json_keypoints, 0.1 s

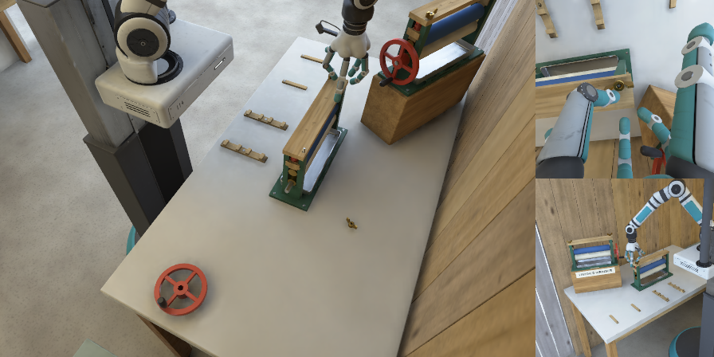R 461 331 238, -1 0 -100, 88 47 0, 39, tips 0 -25 145, 111 -36 131, 17 23 146, -17 23 146, -111 -36 131. Base. Camera 665 -555 928, -27 53 -80, 89 46 0
{"arm": {"points": [462.1, 331.1, 357.9, 435.6, 317.5, 238.0, 487.4, 345.2, 237.8], "thumb": [0.0, -25.4, 144.6], "index": [111.2, -36.2, 130.7], "middle": [16.8, 23.1, 146.5], "ring": [-16.5, 22.6, 146.2], "little": [-111.0, -36.0, 130.9]}, "base": [0.0, 0.0, 0.000]}

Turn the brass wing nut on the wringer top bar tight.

{"arm": {"points": [438.7, 331.2, 357.0, 412.7, 314.0, 237.2, 464.2, 346.9, 236.8], "thumb": [0.0, -27.7, 146.4], "index": [113.8, -37.0, 128.1], "middle": [16.4, 22.5, 146.0], "ring": [-16.8, 23.3, 146.1], "little": [-112.6, -36.8, 128.8]}, "base": [0.1, -0.3, 0.000]}
